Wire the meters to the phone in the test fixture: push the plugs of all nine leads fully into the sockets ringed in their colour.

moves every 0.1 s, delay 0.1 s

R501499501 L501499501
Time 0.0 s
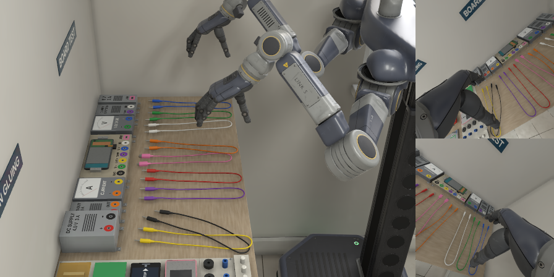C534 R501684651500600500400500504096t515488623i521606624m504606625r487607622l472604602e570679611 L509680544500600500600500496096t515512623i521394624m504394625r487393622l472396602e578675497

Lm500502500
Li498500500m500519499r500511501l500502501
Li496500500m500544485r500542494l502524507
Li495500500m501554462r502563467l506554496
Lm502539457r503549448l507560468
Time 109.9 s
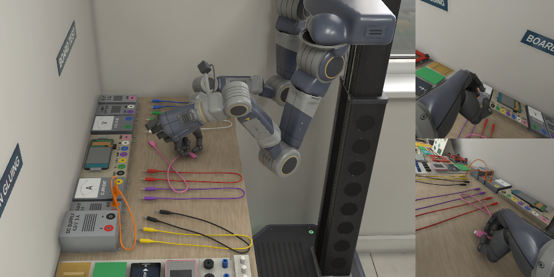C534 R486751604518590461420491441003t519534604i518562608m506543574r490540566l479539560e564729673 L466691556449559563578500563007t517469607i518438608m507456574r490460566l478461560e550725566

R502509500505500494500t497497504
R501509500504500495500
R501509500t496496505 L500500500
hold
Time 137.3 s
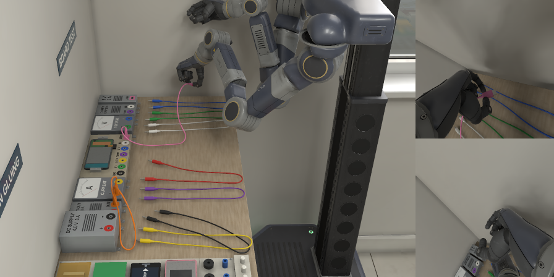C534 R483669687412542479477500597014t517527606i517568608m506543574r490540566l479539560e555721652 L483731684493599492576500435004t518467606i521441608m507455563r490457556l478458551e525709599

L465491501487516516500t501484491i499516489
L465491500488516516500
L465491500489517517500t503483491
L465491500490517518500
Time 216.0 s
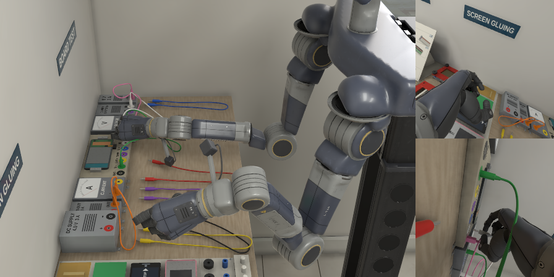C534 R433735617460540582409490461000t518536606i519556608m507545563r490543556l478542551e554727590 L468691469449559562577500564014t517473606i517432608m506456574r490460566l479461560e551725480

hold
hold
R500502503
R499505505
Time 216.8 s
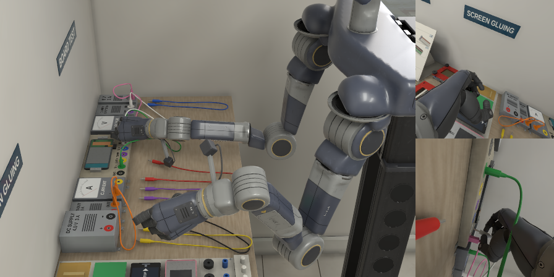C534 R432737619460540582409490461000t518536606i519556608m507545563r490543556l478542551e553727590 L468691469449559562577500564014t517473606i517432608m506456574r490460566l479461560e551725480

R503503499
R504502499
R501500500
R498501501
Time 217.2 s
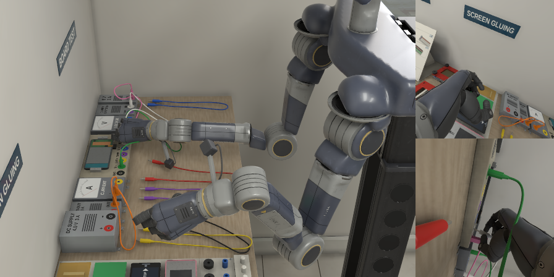C534 R433738618460540582409490461000t518536606i519556608m507545563r490543556l478542551e554727591 L468691469449559562577500564014t517473606i517432608m506456574r490460566l479461560e551725480

R500502501
R503502499
R503503498t502507497i502493496
R502503498t502508496i502491495
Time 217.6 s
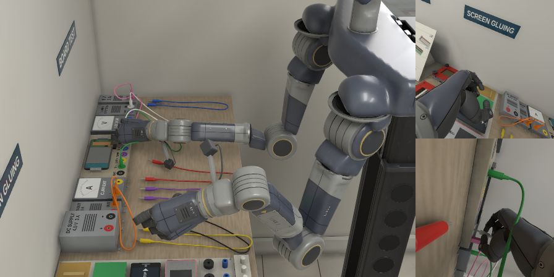C534 R433738618460540582409489461000t518536606i519557608m507545563r490543556l478542551e554727591 L468691469449559562577500564014t517473606i517432608m506456574r490460566l479461560e551725480

Rt502510496i502490494
Rt503511495i502488493
R501503501500500499500t503512494i502487492
Rt503513493
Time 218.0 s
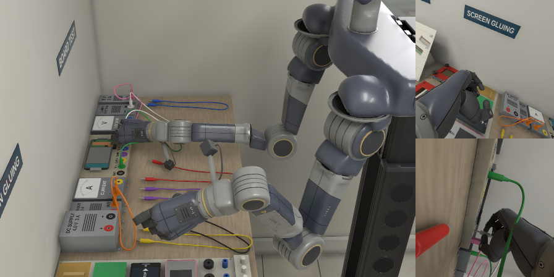C534 R433739617460540582409489461000t517536606i518557608m507545563r490543556l478542551e554727590 L468691469449559562577500564014t517473606i517432608m506456574r490460566l479461560e551725480

Ri503487491
hold
R502503500
R502503499
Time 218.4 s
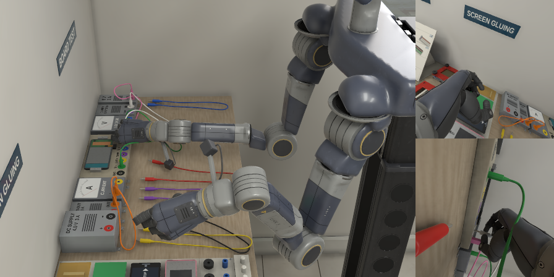C534 R433739617460540582409490461000t517536606i518557608m507545563r490543556l478542551e554727590 L468691469449559562577500564014t517473606i517432608m506456574r490460566l479461560e551725480

R502503498
R503504498
hold
R502504500
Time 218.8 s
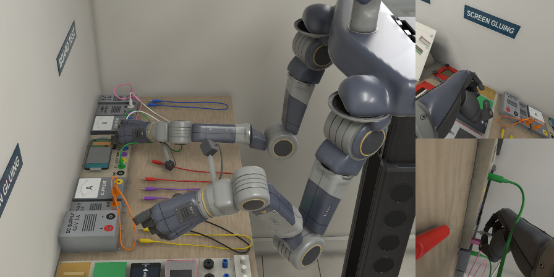C534 R433739617460540583409490461000t517536606i518557608m507545563r490543556l478542551e554728590 L468691469449559562577500564014t517473606i517432608m506456574r490460566l479461560e551725480

hold
hold
hold
hold
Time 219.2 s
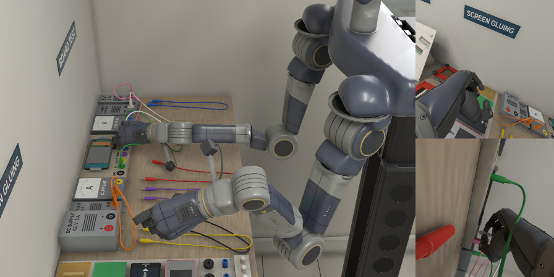C534 R433740617460540583409490461000t518536606i519557608m507545563r490543556l478542551e554728591 L468691469449559562577500564014t517473606i517432608m506456574r490460566l479461560e551725480

hold
R500501500496499499500t504519489i505482486
R501502500492499499500t504522487i505479484
R501504500494499499500t504522486i505479483
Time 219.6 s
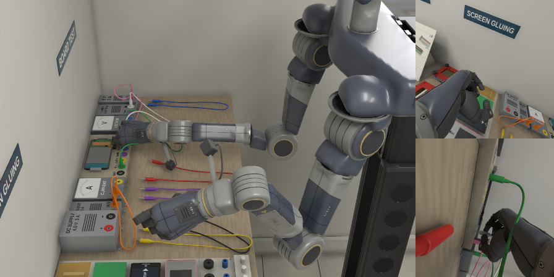C534 R433740617460544581409490461000t518536606i518556608m507545563r490543556l478542551e554728591 L468691469449559562577500564014t517473606i517432608m506456574r490460566l479461560e551725480

R501506500
R501508499499500500500
R501510500
R502511500
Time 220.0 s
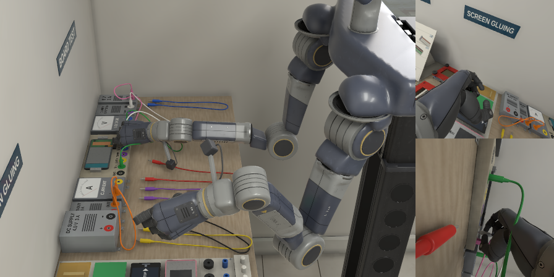C534 R433742617460547579409488460000t516537606i518557608m507545563r490543556l478542551e554728591 L468690469449559562577500564014t517473606i517432608m506456574r490460566l479461560e551725480

R502513501
R502513501
R502515501
R502518501t505522485i505478483
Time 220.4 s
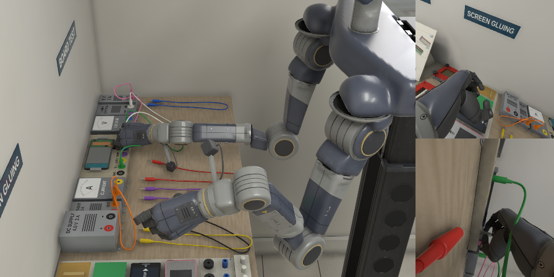C534 R433743617459546579409487460000t515537605i518557608m507545563r490543556l478542551e555728591 L468690468449559562577500564014t517473606i517432608m506456574r490460566l479461560e551725480

R502520502
hold
R502515502
R501509501
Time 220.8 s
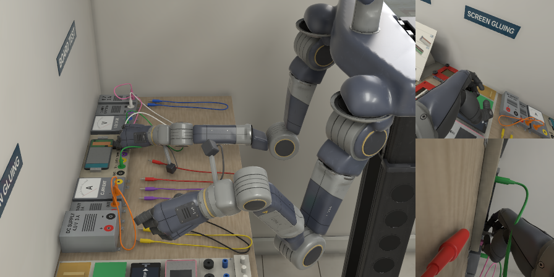C534 R434744617459546579409487460000t512538604i518557609m507545563r490543556l478542551e555728591 L468690468449559562577500564014t517473606i517432608m506456574r490460566l479461560e551725480

R500502501
R500501501
hold
hold
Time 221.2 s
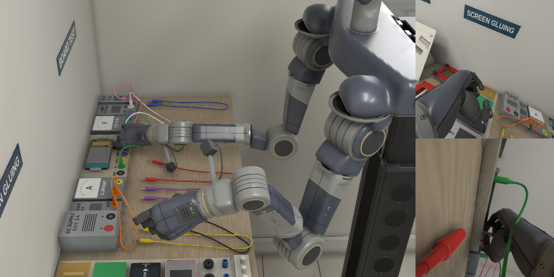C534 R433744617460547579409488461000t513538605i519557609m507545563r490543556l478542551e555728591 L468691469449559562577500564014t517473606i517432608m506456574r490460566l479461560e550725480

Rt506516491i504482488
R500501501t502506497i501493496
Rt500499500i500501500
R500501501t500498500i500502500
Rt500497501i500504500
Rt500496501i500505500
Rt502492502i499509500m500499505r500498504l501498503
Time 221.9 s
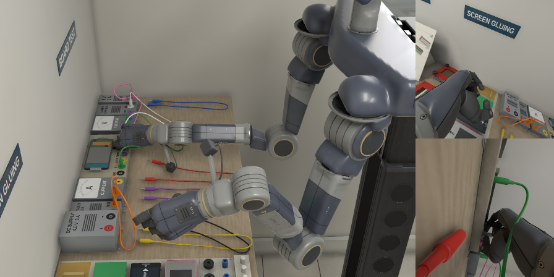C534 R433744616460547579409488461003t512534605i518559608m507545563r490543556l478542551e555728591 L468691469449559562577500564014t517473606i517432608m506456574r490460566l479461560e551725480

Rt504495501i499509500m500498507r500499504l501497504
Rm500499507r500498507l500499503
Rm500500506r500499504l500499502
R501499499t503501500i500501499m500501505r500499506l501499505
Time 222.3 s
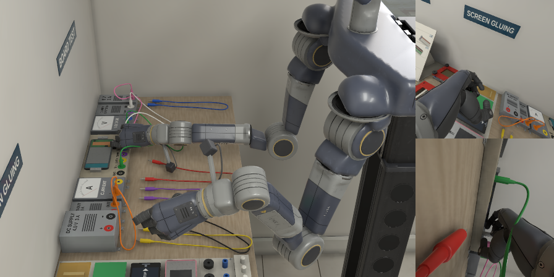C534 R433744617460547579409489461012t515529606i517568608m507543571r490541562l478540555e555728591 L468691469449559562577500564014t517473606i517432608m506456574r490460566l479461560e551725480

R504495494t502504499i500496499m500501502r500500502l501499504
R507490489t502508497i501492497m500500497r500501499l501501500
R508483488t501509496i502490496m500500497r500500497l501500497
R507479490t501507497m500500497r500500497l501500497
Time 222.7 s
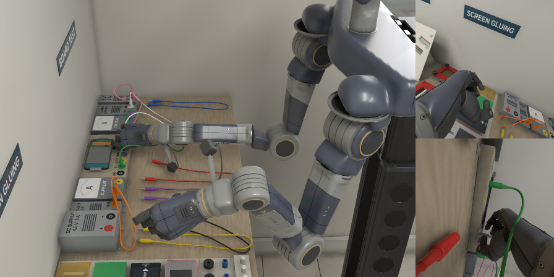C534 R435740613460547579409489461001t518536604i519560605m507543571r490541563l479540557e556728591 L468691469449559562577500564014t517473606i517432608m506456574r490460566l479461560e551725480

R504483494t500493503i499505503m500500502r500500502l500500502e498500495
R502489498r500500502l500500502
R501495499t499492503r500500502
Rm500500502r500500502l500500502
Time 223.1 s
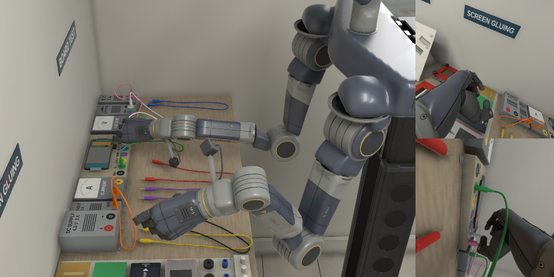C534 R436735611460547579409489461008t518531606i518565607m507543572r490541564l479539558e556728589 L468691469449559562577500564014t517473606i517432608m506456574r490460566l479461560e550725480

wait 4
R501500501
hold
hold
R505489506497504499500t500502499i500498499
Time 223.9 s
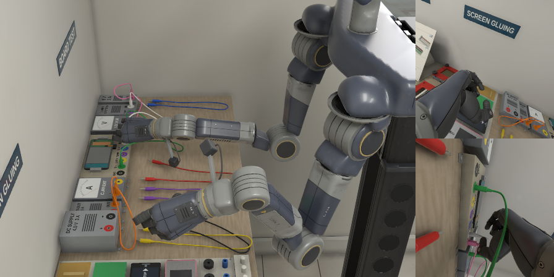C534 R436735611460547579409489461010t517529607i518565608m507543574r490541566l479539559e556728589 L468691469449559562577500564014t517473606i517432608m506456574r490460566l479461560e550725480

R509478512494508497500t501508497i501493497m500500498r500500498l500500499
R512470517490513496500t500503499i500498499m499500500r500499500l501500500
R514468521486517496500t501507497i501493497m500500498r500500498l500500498
R512474523484519496500t500498501i500499501m500500501r500500501l500500501
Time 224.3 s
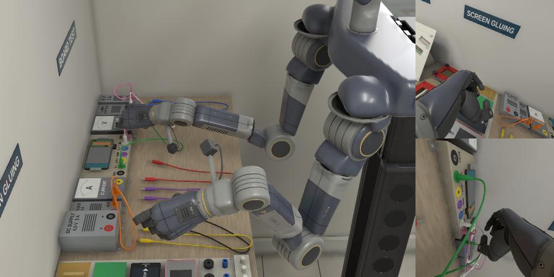C534 R440726616474557578404489476003t518534605i518561606m506543573r490540565l479539559e552727588 L468691469449559562577500564014t517473606i517432608m506456574r490460566l479461560e550725480

R510485525484520496500t501504499i501494499m500500499r500500498l500500499
R508493526483521498500t499496502i499504502m500500502r500500501l500500501
R506496526483520499500i499504502r500500501
R506497526483520501500
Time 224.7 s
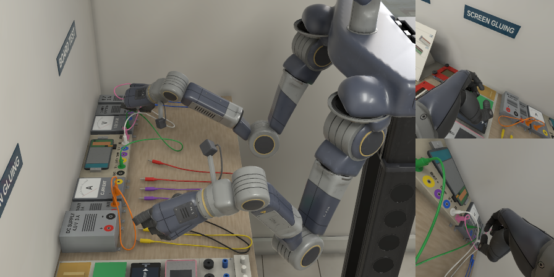C534 R446721628501579562401491512004t518533606i518561607m506543574r490540565l479539559e537720584 L468691469449559562577500564014t517473606i517432608m506456574r490460566l479461560e550725480

R507498526484520502500t500498501
R508498527484520503500
R508498527484520505500
R508498527484521506500
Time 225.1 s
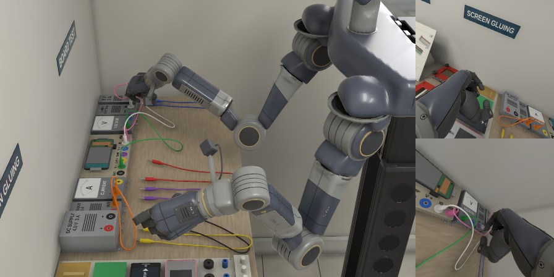C534 R449721637511590541408493540006t518532606i518562608m506543574r490540566l478539559e530716584 L468691469449559562577500564014t517473606i517432608m506456574r490460566l479461560e550725480

R509498526485520507500e484487501
R509498526486520509500
R509499526487520510500
R510499526487520511500
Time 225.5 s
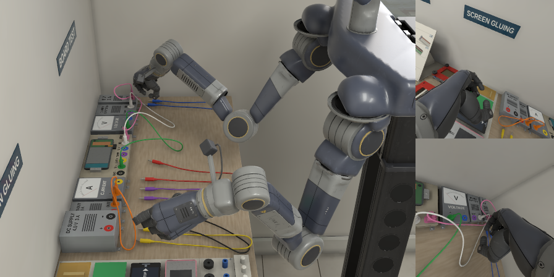C534 R452721647509598517426495567006t518532606i518562608m506543574r490540566l478539559e524711585 L468691469449559562577500564014t517473606i517432608m506456574r490460566l479461560e550725480

R510499525488520512500
R511499525489520513500
R511499525490520513500
R511500525492520514500
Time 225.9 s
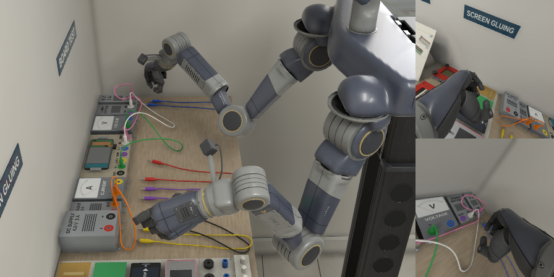C534 R456721659490599497453498589006t518532606i518562608m506543574r490540566l478539559e521708588 L468691469449559562577500564014t517473606i517432608m506456574r490460566l479461560e550725480

R511502525494520515500
R512506525494520516500
R512511525495520517500
R513520526496520516500
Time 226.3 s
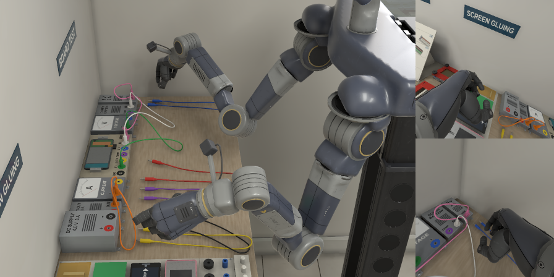C534 R459722669468594494479499598006t518532606i518562608m506543574r490540566l478539559e522709589 L468691469449559562577500564014t517473606i517432608m506456574r490460566l479461560e550725480

R512527527497519516500
R511527524498516514500
R509523518499512510500
R506516511500508507500e506504497
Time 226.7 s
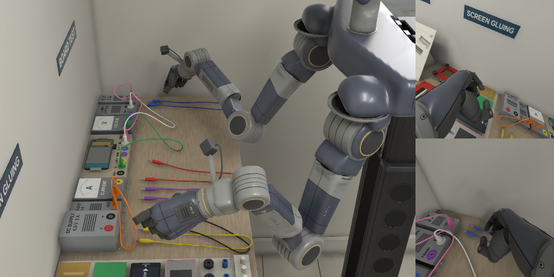C534 R463733680447585501505502600006t518532606i518562608m506543574r490540566l478539559e528715589 L468691469449559562577500564014t517473606i517432608m506456574r490460566l479461560e550725480

R504510506501505504500
R502504503501503502500
hold
hold
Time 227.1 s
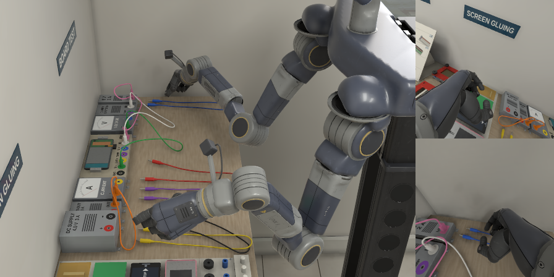C534 R464737682443582506512501599006t518532606i518562608m506543574r490540566l478539559e530716588 L468691469449559562577500564014t517473606i517432608m506456574r490460566l479461560e550725480

hold
hold
hold
R501499499
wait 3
R496505506499499497500
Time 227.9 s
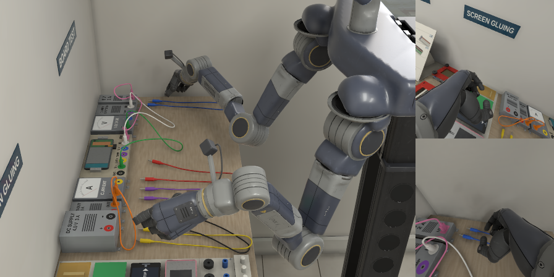C534 R464737682443582506512501599006t518532606i518562608m506543574r490540566l478539559e530716588 L468691469449559562577500564014t517473606i517432608m506456574r490460566l479461560e550725480

R490512512499498494500
R485519517499498491500
R483522519499498489500
R487521515499499491500
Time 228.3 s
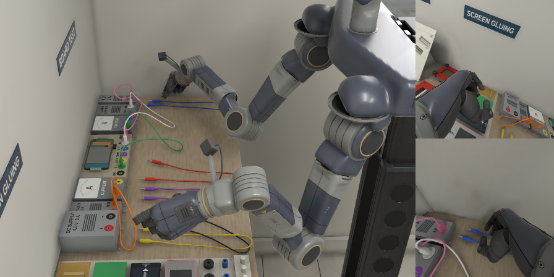C534 R459743688452588503509502600006t518532606i518562608m506543574r490540566l478539559e522711596 L468691469449559562577500564014t517473606i517432608m506456574r490460566l479461560e550725480

R493518508500499495500
R496514502
R496510500500500500500
R496507498
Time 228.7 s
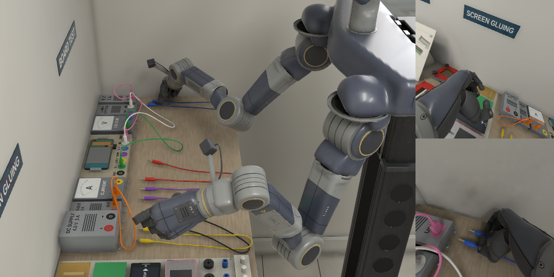C534 R456751691458591502508502600006t518532606i518562608m506543574r490540566l478539559e521709599 L468691469449559562577500564014t517473606i517432608m506456574r490460566l479461560e550725480

R496503499
R498501499
hold
hold
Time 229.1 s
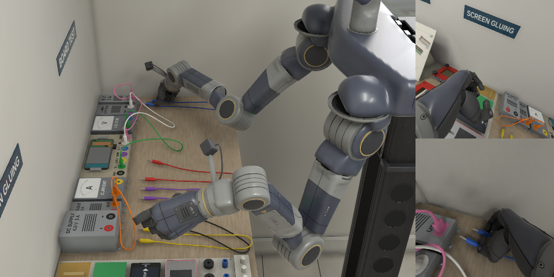C534 R454752691458591502508502600006t518532606i518562608m506543574r490540566l478539559e521709600 L468691469449559562577500564014t517473606i517432608m506456574r490460566l479461560e550725480

Rt500505500i501495500
hold
Ri501495500
Rt500498500i500499500
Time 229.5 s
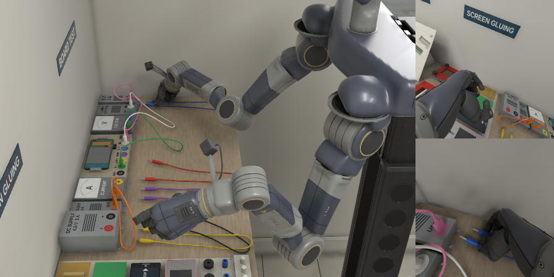C534 R454752691458591502508502600001t518535606i519559608m506543574r490540566l478539559e521709600 L468691469449559562577500564014t517473606i517432608m506456574r490460566l479461560e550725480

Rt501504497i501494497m500500498r500500499l500500499
Rt501510494i502490494m500500497r500500497l501500497
R501500500t501513493i502487493m500500497
R501495500m500500497r500500497l501501497
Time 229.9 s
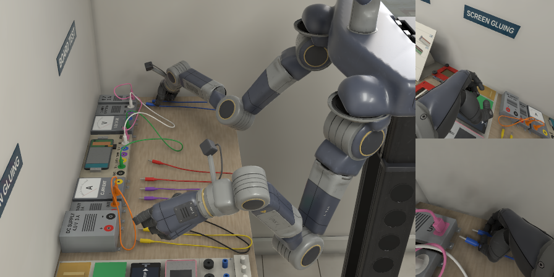C534 R454753690458591501508502600000t518536605i520557607m507543572r490540564l479539557e521709600 L468691469449559562577500564014t517473606i517432608m506456574r490460566l479461560e550725480

R501491500t501511495i500489494m500500497r500500497
R501489500t501507497i499493496m500500497r500500497l500500498
R501489500t501505497i500494497m500500497r500500497l500500498
R501490500i501494497m500500497l500500498
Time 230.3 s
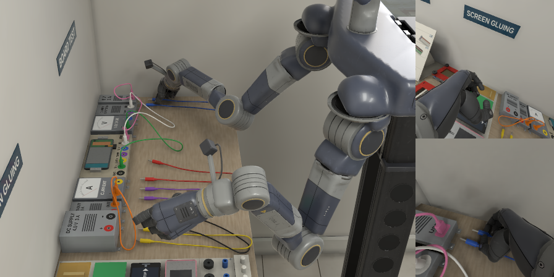C534 R454749690458591502508502600000t517536606i519556608m507543568r490540560l479540555e520708599 L468691469449559562577500564014t517473606i517432608m506456574r490460566l479461560e550725480

R501493500t501506497m500500497r500501497l500501498
Rm500500497l500501498
hold
Rt501507497m500501498r499501499l500501499
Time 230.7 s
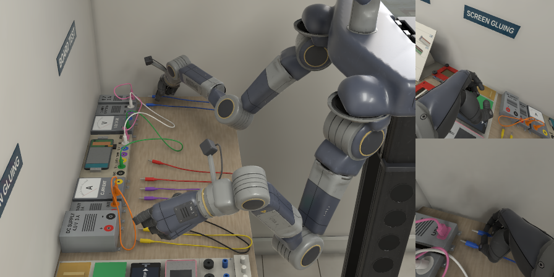C534 R454747690458591501508502600000t517535606i519556608m507543565r490541557l479541552e520708599 L468691469449559562577500564014t517473606i517432608m506456574r490460566l479461560e550725480

Ri501493497
R501496500500499499500i501493496m500501499r500501499
R500488499500495496500t501508497r500502499
R499477499501490492500t501508496
R498467498502485487500i502492496
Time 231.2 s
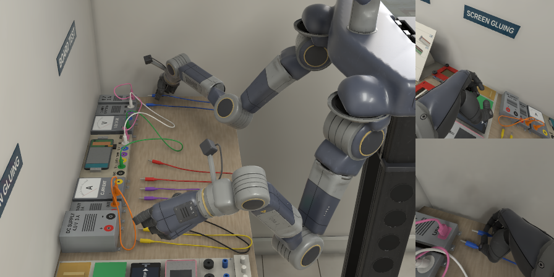C534 R454744690462592500503502600000t517536606i519556608m507545563r490543556l478542551e518706601 L468691469449559562577500564014t517473606i517432608m506456574r490460566l479461560e550725480

R497460497502482484500t502509496
R497459496504481483500i502492495
R497462494506480484500e486480506
R495469489507480484500
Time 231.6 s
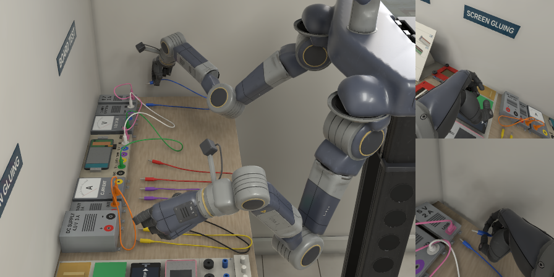C534 R453730689482598497480500598000t517536606i520556608m507545563r490543556l478542551e513700604 L468691469449559562577500564014t517473606i517432608m506456574r490460566l479461560e550725480

R492476484508480484500
R491484480508480485500
R490490477509480486500
R490494475511481487500
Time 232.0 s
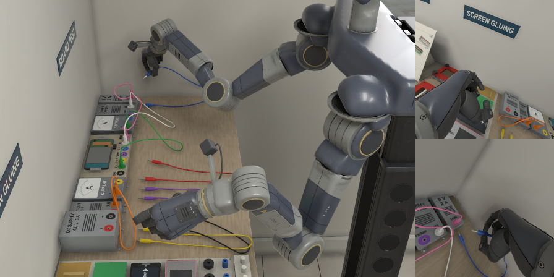C534 R450719682508599508448497585000t517536606i520556608m507545563r490543556l478542551e510696602 L468691469449559562577500564014t517473606i517432608m506456574r490460566l479461560e551725480

R490495473512481488500
R491496473513480489500
R491497473513480490500
R491497473514481491500
